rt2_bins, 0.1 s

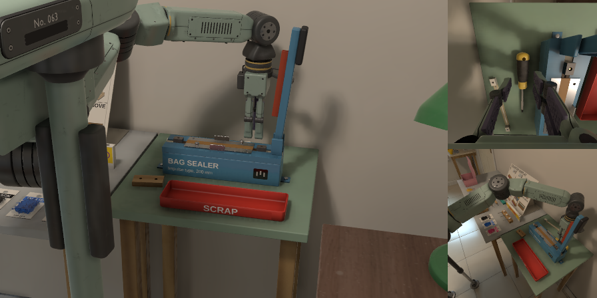R 852 -168 94, 1 0 -100, -99 -12 -1, 42. Base. Camera -449 -498 642, 87 27 -41, 31 -95 3

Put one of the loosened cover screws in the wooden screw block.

0 120 136 133 128 129 128 205 128 128 128
